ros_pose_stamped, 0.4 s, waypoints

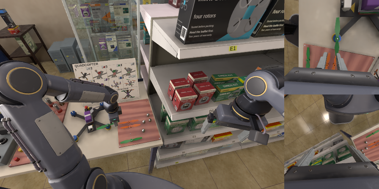R 307 -204 305, 0 0 -100, 0 100 0, 110. L 392 258 76, -1 1 -100, 86 51 0, 28. Base. Camera 50 19 701, 68 16 -72, 23 -97 0
right_pose: {position: {x: 0.3069, y: -0.2045, z: 0.3048}, orientation: {x: 0.000, y: -1.000, z: 0.000, w: 0.001}}
right_gripper: {position: 0.1100}
left_pose: {position: {x: 0.3918, y: 0.2576, z: 0.0762}, orientation: {x: -0.493, y: -0.870, z: -0.004, w: 0.007}}
left_gripper: {position: 0.0276}
base: {forward: 0.0000, left: 0.0000, turn_left: 0.000}

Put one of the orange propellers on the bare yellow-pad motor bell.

right_pose: {position: {x: 0.3073, y: -0.2048, z: 0.3046}, orientation: {x: 0.000, y: -1.000, z: 0.000, w: 0.001}}
left_pose: {position: {x: 0.4176, y: 0.1830, z: 0.0492}, orientation: {x: -0.531, y: -0.848, z: -0.002, w: 0.001}}
